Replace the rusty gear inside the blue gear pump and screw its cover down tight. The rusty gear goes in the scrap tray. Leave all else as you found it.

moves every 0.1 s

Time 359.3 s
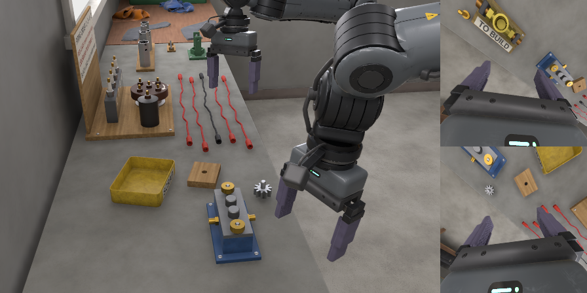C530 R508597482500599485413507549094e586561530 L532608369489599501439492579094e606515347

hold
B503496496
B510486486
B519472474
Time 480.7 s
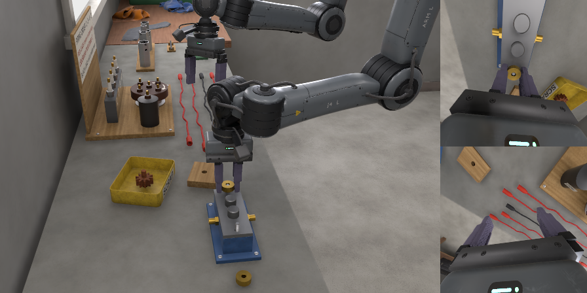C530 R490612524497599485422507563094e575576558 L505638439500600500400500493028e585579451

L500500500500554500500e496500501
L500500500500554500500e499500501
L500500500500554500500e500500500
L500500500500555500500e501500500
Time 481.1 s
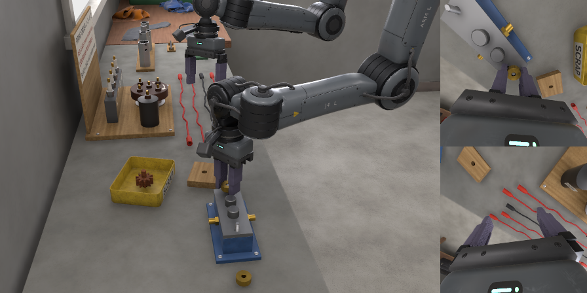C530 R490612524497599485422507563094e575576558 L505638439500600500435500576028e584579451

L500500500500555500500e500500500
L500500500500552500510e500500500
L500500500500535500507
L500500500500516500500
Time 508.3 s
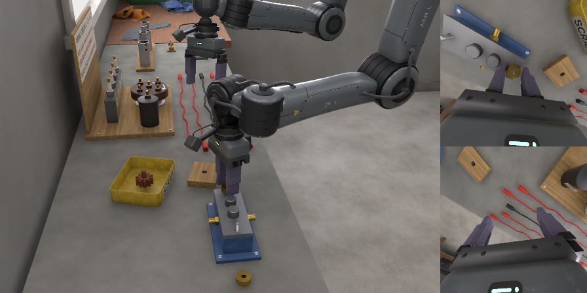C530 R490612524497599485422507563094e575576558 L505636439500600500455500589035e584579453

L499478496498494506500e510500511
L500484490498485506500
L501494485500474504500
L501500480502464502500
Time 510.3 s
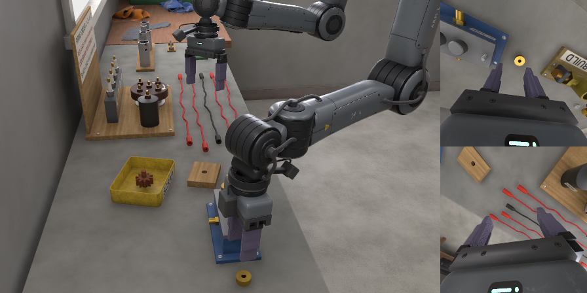C530 R490612524497599485422507563094e575576558 L510638391497600499542500409047e586579444

L501520491502482496500
L501513497500491499500
L501505499
L501501500500500500500
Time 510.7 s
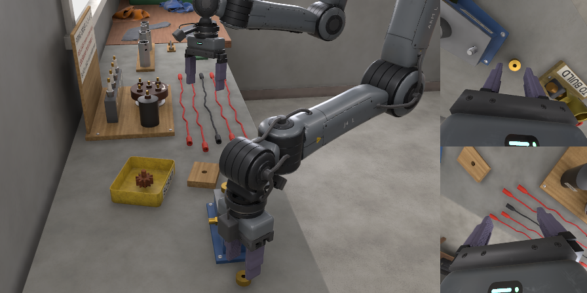C530 R490612524497599485422507563094e575576558 L511644389500600500558500418047e583579442

hold
L499500500
hold
hold
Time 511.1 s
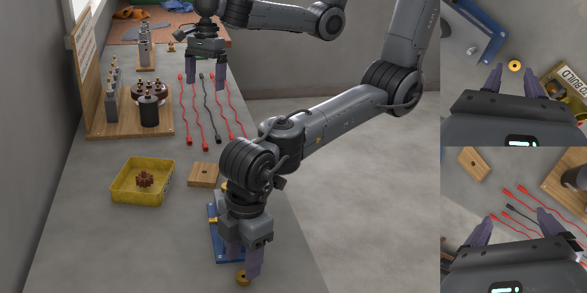C530 R490612524497599485422507563094e575576558 L510645389500600500557500418047e583579441

L501504500
L501510499
L501515500
L500516499
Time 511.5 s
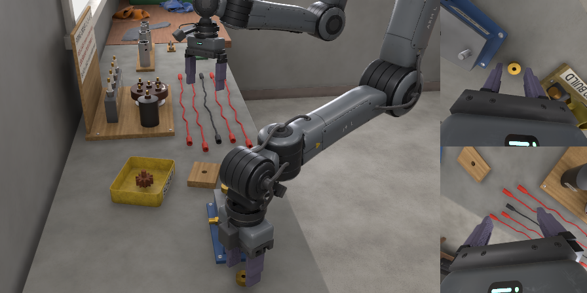C530 R490612524497599485422507563094e575576558 L511648388500600500557500418047e582579442

L501515500
L500511500
L500506500
hold
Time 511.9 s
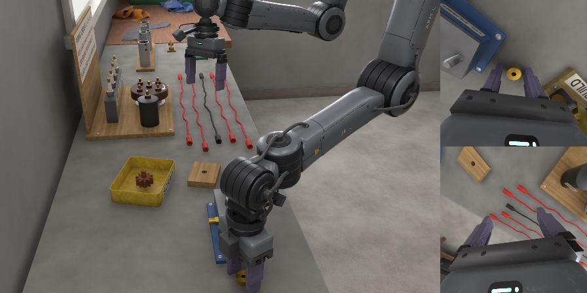C530 R490612524497599485422507563094e575576558 L511654388500600500557500418047e581579441

hold
L500500500500500500475
hold
hold
hold
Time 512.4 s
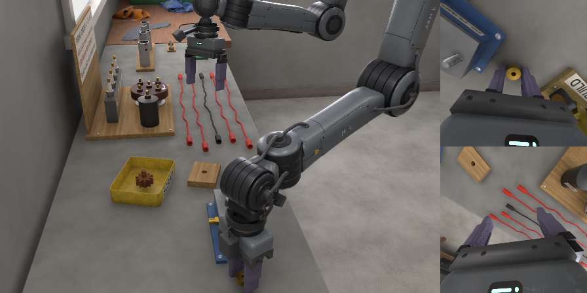C530 R490612524497599485422507563094e575576558 L511654388500600500557500418035e581579441

hold
hold
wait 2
L500492500500500500490
L500482501500499500500
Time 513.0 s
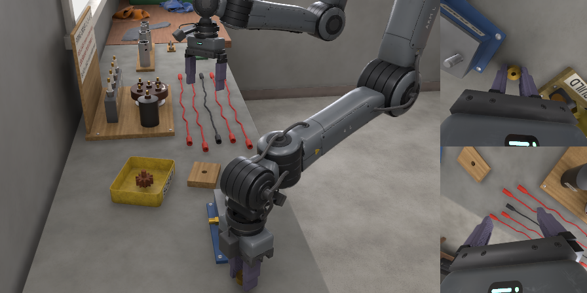C530 R490612524497599485422507563094e575576558 L511652388500600500557500418028e582579441

L499470502500492500500
L499463503500484500500
L499469505500474500500
L499480508500464499500
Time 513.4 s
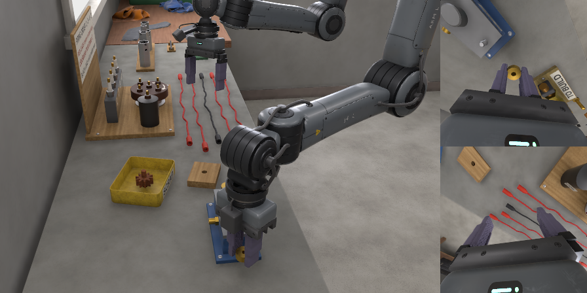C530 R490612524497599485422507563094e575576558 L511640389499600500571500429028e585579441

L499489510500457499500
L499494510500454500500
L499496510500453500500
L499496510500452500500
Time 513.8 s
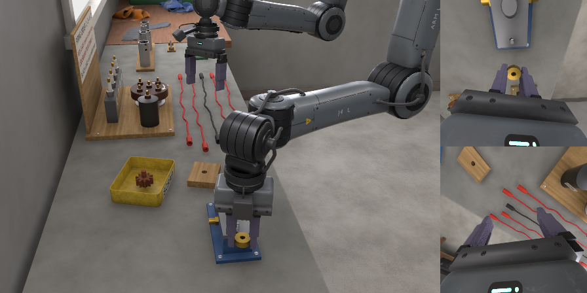C530 R490612524497599485422507563094e575576558 L510635394500600500600500498028e585579439

L499495509500452500500
L498495510500452500500
L498495510500452500500
L499496510500453500500
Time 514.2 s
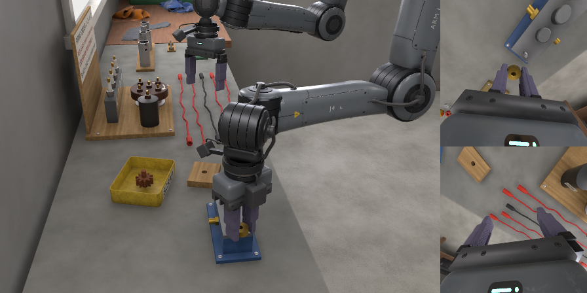C530 R490612524497599485422507563094e575576558 L510633399500600500575500566028e585578435

L499496510500453500500
L498495510500452500500e500498489
L498495510501452500500e502499494
L499495510500453500500e504500496
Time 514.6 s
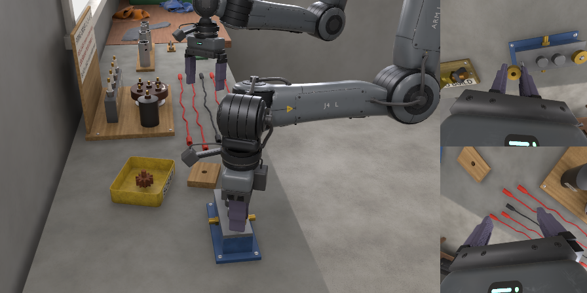C530 R490612524497599485422507563094e575576558 L509631403500600500512500599028e585578430

L499496510500455500500e504499496
L499497509500459500500e503500497
L500500506500469500500e501500500
L500504504500480500500
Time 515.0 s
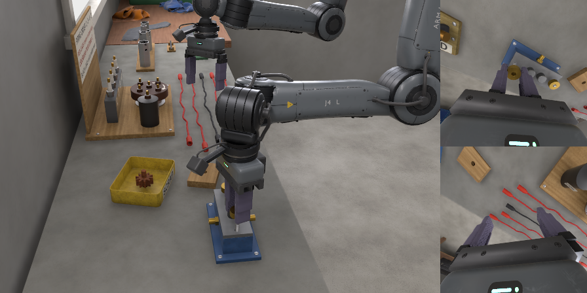C530 R490612524497599485422507563094e575576558 L509630407500600500454500589028e586578429

L500509502500489500500
L500512501
L500508501
hold
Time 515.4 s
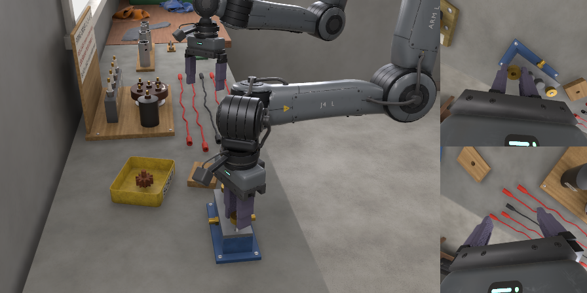C530 R490612524497599485422507563094e575576558 L509634408500600500446500584028e584578434

hold
hold
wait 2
L500502500
L500504500
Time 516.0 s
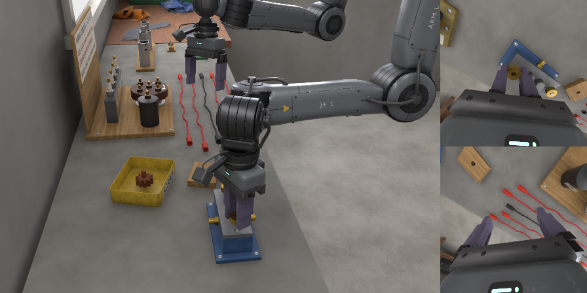C530 R490612524497599485422507563094e575576558 L509634408500600500446500584028e584578434

L500505500
L500505500
L500505500
L500504500
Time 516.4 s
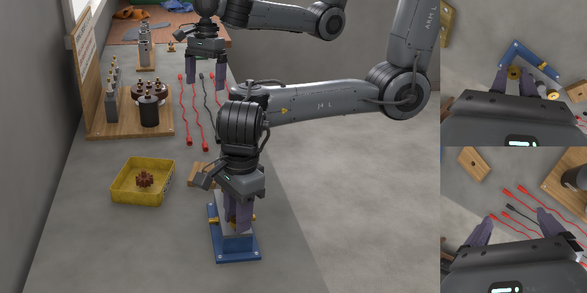C530 R490612524497599485422507563094e575576558 L509637408500600500446500584028e583579437

L500504500
L500504500
L500503500
L500500500
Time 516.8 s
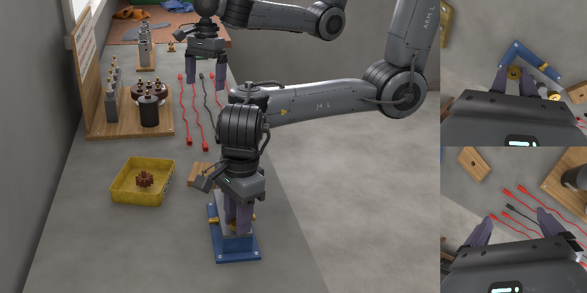C530 R490612524497599485422507563094e575576558 L509638408500600500446500584028e583579439

hold
hold
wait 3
L500500500500512500500
L499500500500526500500
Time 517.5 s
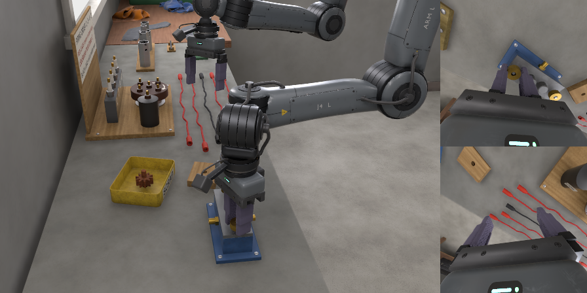C530 R490612524497599485422507563094e575576558 L509638408500600500452500588028e583579439

L499500500500539500500
L499500500500549500500
L499500500500553500500
L499500500500554500500
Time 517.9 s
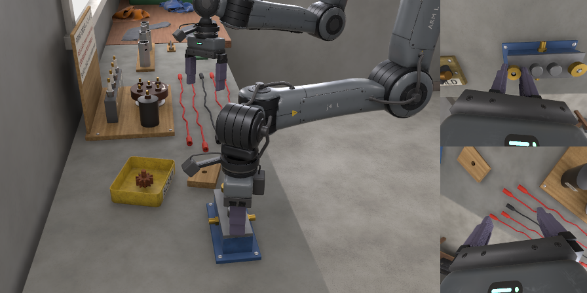C530 R490612524497599485422507563094e575576558 L509638408500600500520500598028e587579441

L499500500500555500500
L499500500500555500500
L499500500500554500500
L499500500500554500500
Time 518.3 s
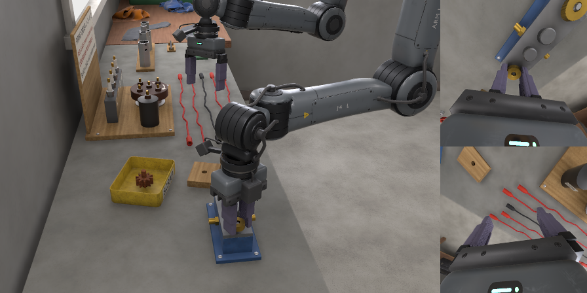C530 R490612524497599485422507563094e575576558 L509638407500600500586500550028e590579444

L499500500500554500500
L499500500500554500500
L500500500500554500500
L500500500500555500500
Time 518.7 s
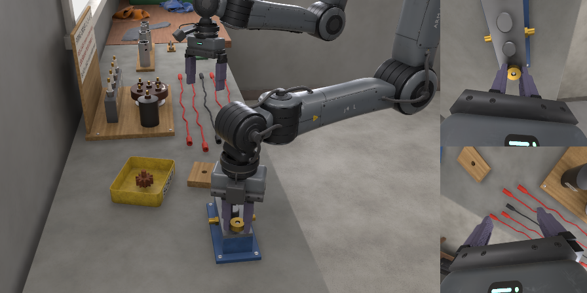C530 R490612524497599485422507563094e575576558 L509638407500600500595500470028e591580446

L500500500500555500500
L500500500500554500500
L500500500500554500500
L500500500500554500500
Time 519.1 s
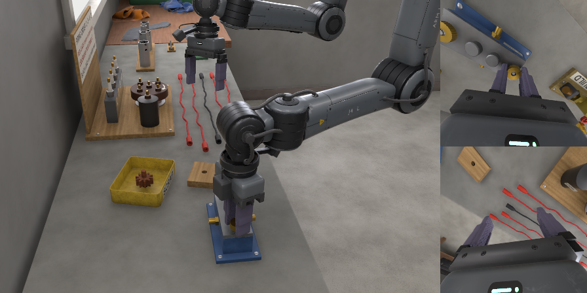C530 R490612524497599485422507563094e575576558 L509638408500600500541500409028e590580447

L500500500500554500500
L500500500500554500500
L500500500500555500500
L500500500500554500500
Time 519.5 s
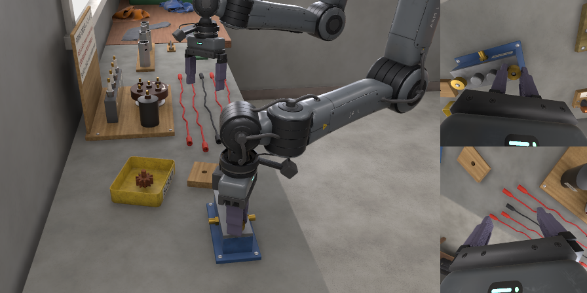C530 R490612524497599485422507563094e575576558 L509638408500600500470500405028e587579447

L500500500500554500500
L500500499500554500500e486499494
L500500499500554500500
L500500499500555500500
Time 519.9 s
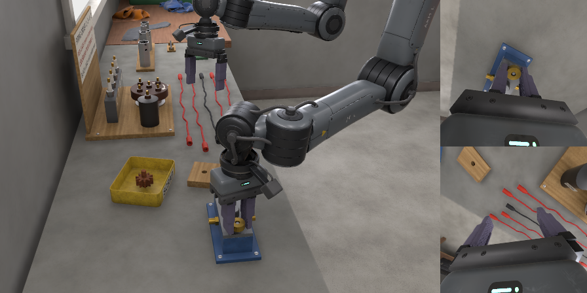C530 R490612524497599485422507563094e575576558 L509638408500600500405500468028e581579445

L500500499500554500500e494499496
L500500499500554500500e500500499
L500500499500554500500e500500499
L500500499500554500500e500500499
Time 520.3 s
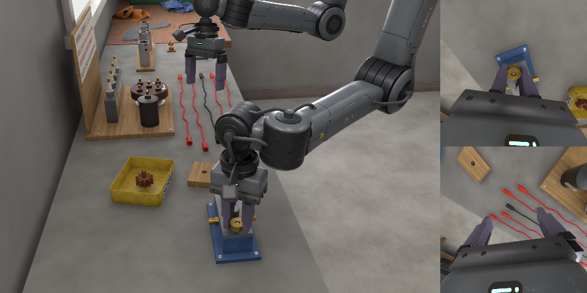C530 R490612524497599485422507563094e575576558 L509638408500600500413500549028e580579444

L499500499500555500500e500500500
L499500499500552500510e500500500
L499500499500535500507
L499500500500516500500
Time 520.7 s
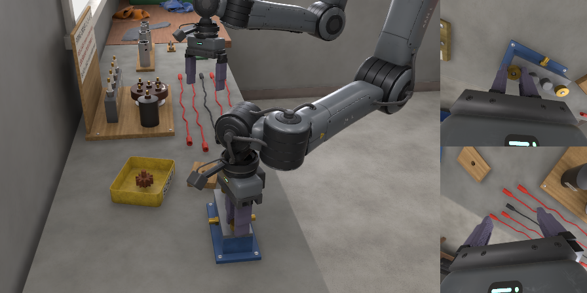C530 R490612524497599485422507563094e575576558 L509638408500600500466500594028e580579444

L499500500500505500500
L500500500500501500500
hold
hold
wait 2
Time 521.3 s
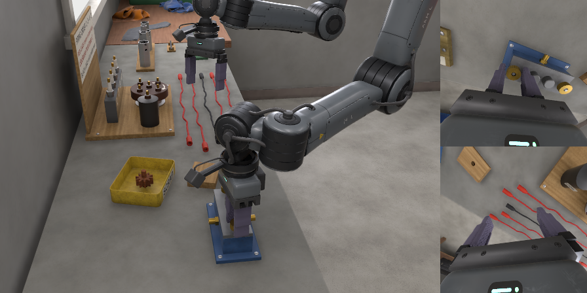C530 R490612524497599485422507563094e575576558 L509638408500600500471500596035e579579444

L500500500500488500500
L500500500500474500500
L500501500500461500500
L500501500500450500500
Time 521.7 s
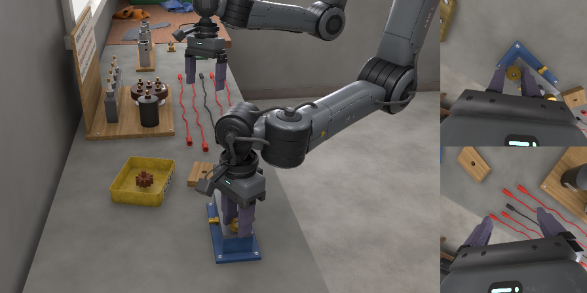C530 R490612524497599485422507563094e575576558 L509638407500600500431500572035e582579445

L500500501500446500500
L500500501500446501500
L500500500500446501500
L500500499500446500500
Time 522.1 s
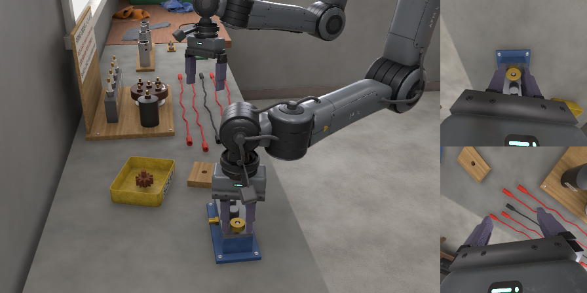C530 R490612524497599485422507563094e575576558 L509638408500600500400500497035e586579447

L500500500500446499500
L500500500500446500500
L500500500500446500500
L501500500500446500500
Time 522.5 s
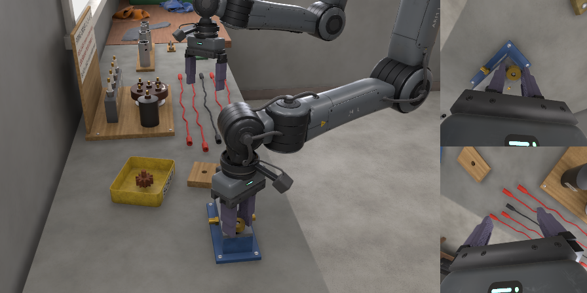C530 R490612524497599485422507563094e575576558 L509638408500600501435500424035e589579447

L500499500500446500500
L500500500500446499500
L500500500500446499500
L500500499500446500500
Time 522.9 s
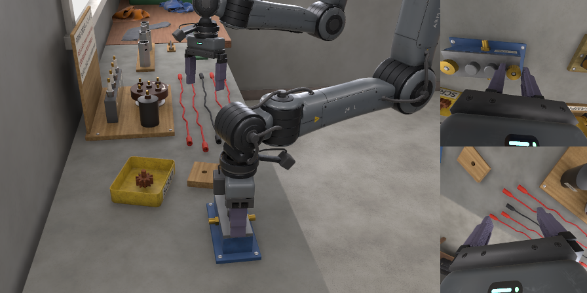C530 R490612524497599485422507563094e575576558 L509638408500600500513500401035e590580446

L500500500500445500500
L500501500500445500500
L500500500500446500500
L500500500500446500500
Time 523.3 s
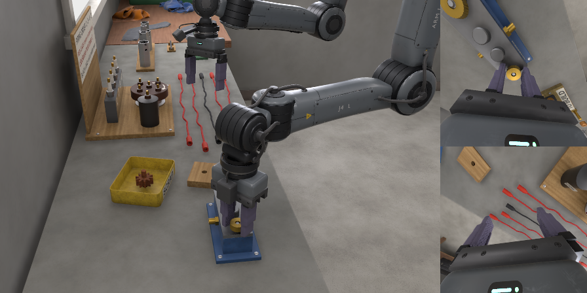C530 R490612524497599485422507563094e575576558 L509638408499600500583501444035e590579445

L500500500500446499500
L500500500500446499500
L500500500500446500500e488499493
L500500500500446500500
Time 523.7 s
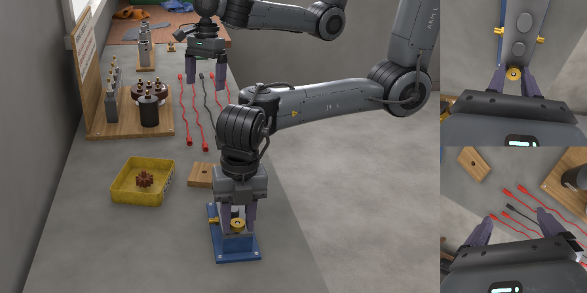C530 R490612524497599485422507563094e575576558 L509638407500600500599500513035e586579442

L499500500500446500500
L500500499500446500500
L500500500500446500500e495499496
L500500500500446499500e500500498
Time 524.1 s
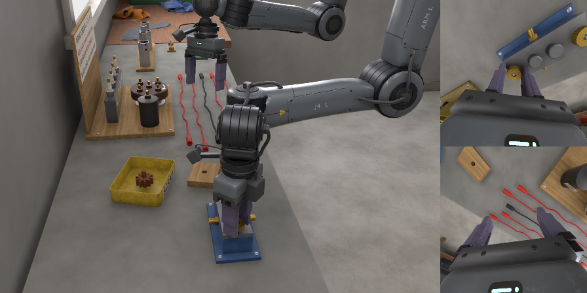C530 R490612524497599485422507563094e575576558 L508638408500600500548500588035e582579440

L501500500500445499500e501500498
L500500500500445500500e500500500
L500500500500446500500e500501501
L500500500500448500486e500500500
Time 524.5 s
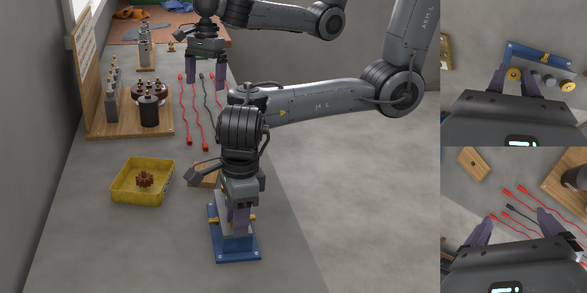C530 R490612524497599485422507563094e575576558 L509638408500600500468500595035e582579440

L500500500500465500500
L500500500500484500500
L500500500500494500500
hold
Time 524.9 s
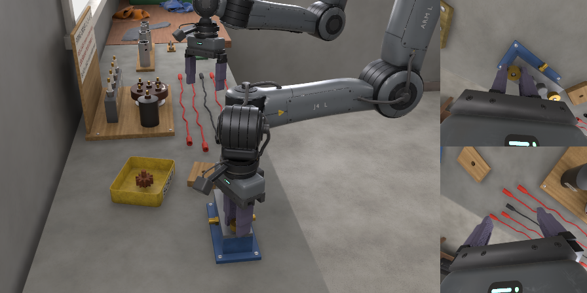C530 R490612524497599485422507563094e575576558 L509638408500600500445500584028e581578440

hold
L500500500500500500491
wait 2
L500500500500513500500
L500500500500527500500
L500500500500539500500
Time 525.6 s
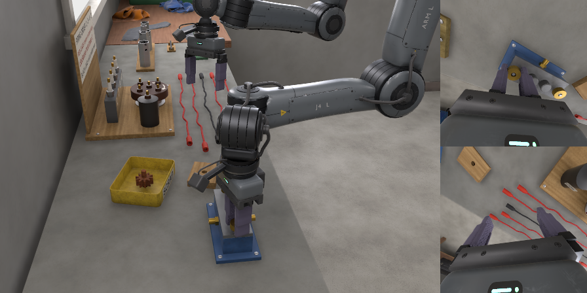C530 R490612524497599485422507563094e575576558 L509638408500600500457500590028e582579440

L500500500500549500500
L500500500500554500500
L500500500500555500500
L500500500500554500500
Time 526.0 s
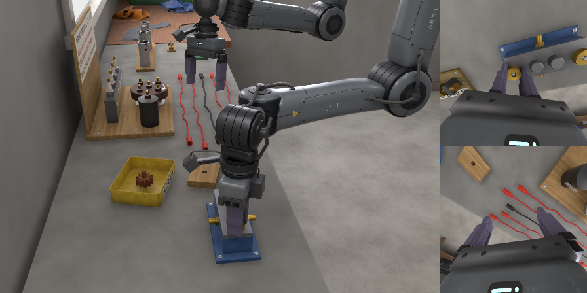C530 R490612524497599485422507563094e575576558 L509638408500600500541500591028e587579442

L500500500500554500500
L500500500500554501500
L500500500500554501500
L500500500500555500500
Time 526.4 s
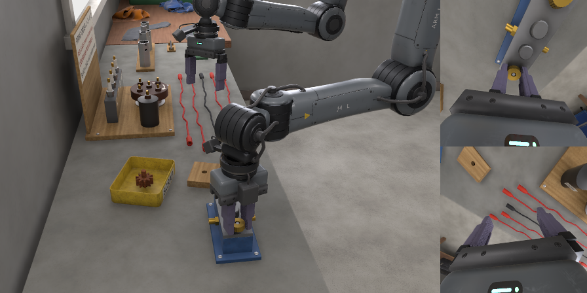C530 R490612524497599485422507563094e575576558 L509638408500600500591500541028e590579445

L500500500500554500500
L500500500500554501500
L500500500500554500500
L500500500500554500500
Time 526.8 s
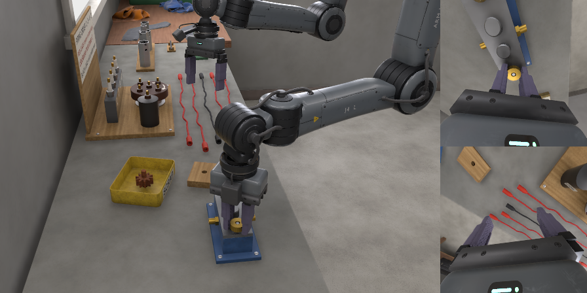C530 R490612524497599485422507563094e575576558 L509638408500600500587500451028e591580446

L499500500500554501500
L499500500500555500500
L499500500500555500500
L500500500500554500500
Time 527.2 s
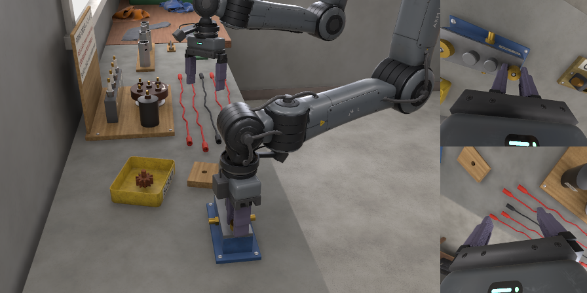C530 R490612524497599485422507563094e575576558 L509639408500600500521500402028e589579447

L500500500500554500500
L499500500500555500500e488499499
L499500500500555500500
L499500500500554500500
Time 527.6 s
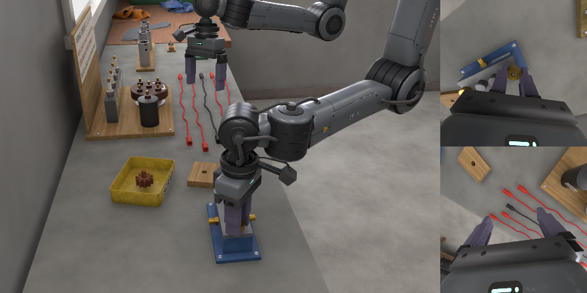C530 R490612524497599485422507563094e575576558 L509639408500600500442500419028e586579446

L500500500500554500500
L500500500500554500500
L500500500500555500500
L500500500500555500500e492498496
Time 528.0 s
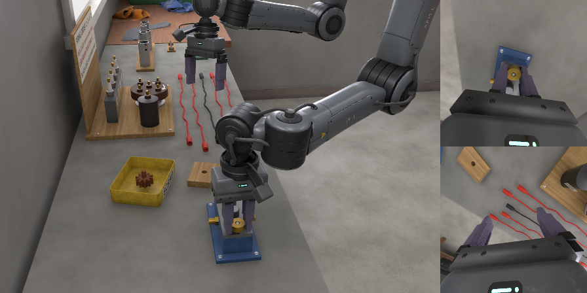C530 R490612524497599485422507563094e575576558 L509639408500600500401500489028e581579444

L500500500500554500500e498499499
L500500500500554500500e500500500
L500500500500554500500e500500501
L500500500500555500500e500500501
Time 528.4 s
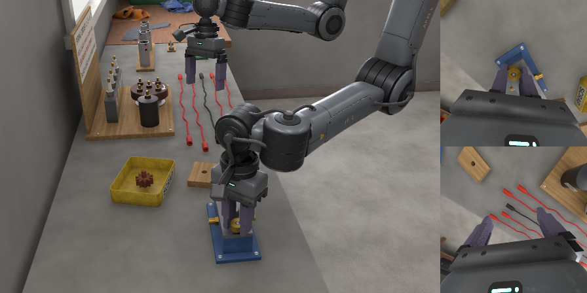C530 R490612524497599485422507563094e575576558 L509639408500600500425500566028e580579443

L500500500500552500510e500500500
L500500500500535500507
L500500500500516500500
L500500500500506500500
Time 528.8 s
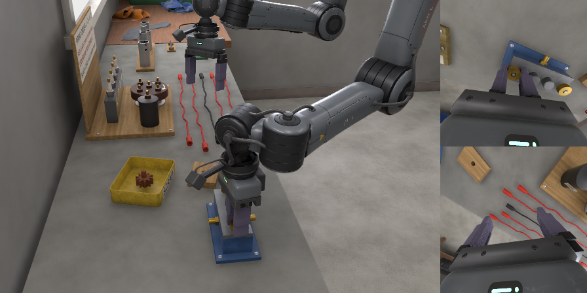C530 R490612524497599485422507563094e575576558 L509639408500600500469500595028e580579443

hold
hold
hold
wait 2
L500500500500487500500
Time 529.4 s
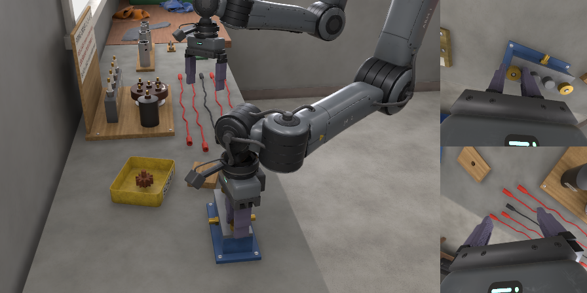C530 R490612524497599485422507563094e575576558 L509639408500600500471500596035e580579443

L500500500500473500500
L500500500500461500500
L500500500500451500500
L500500501500447500500
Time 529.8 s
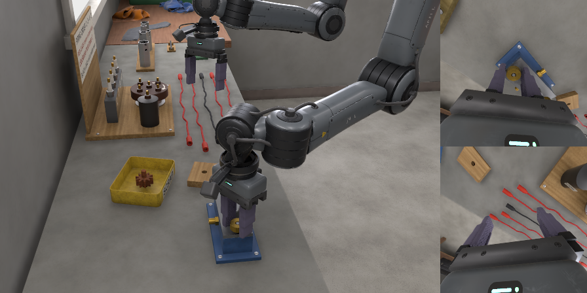C530 R490612524497599485422507563094e575576558 L508639407500600500424500565035e583579445

L500500501500446500500
L500500500500445500500
L500499499500445500500
L501500500500446500500
